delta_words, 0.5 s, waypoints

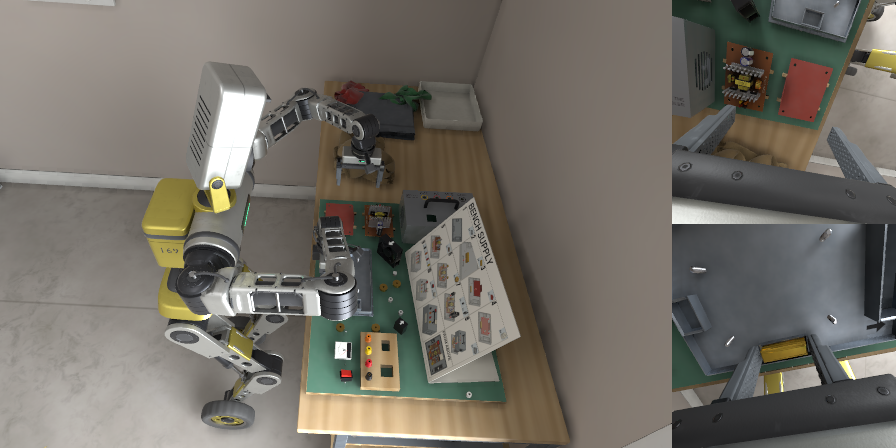R 34 1132 764, 0 100 0, -2 0 -100, 56. L 121 970 989, 0 100 0, -100 0 3, 110. Base. Camera 1988, 4 76 64, 100 -5 0

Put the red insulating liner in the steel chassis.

R right 6 up 59 near 25 tipaway 0 close 1 L down 77 tipaway 0 close 93 B500500500
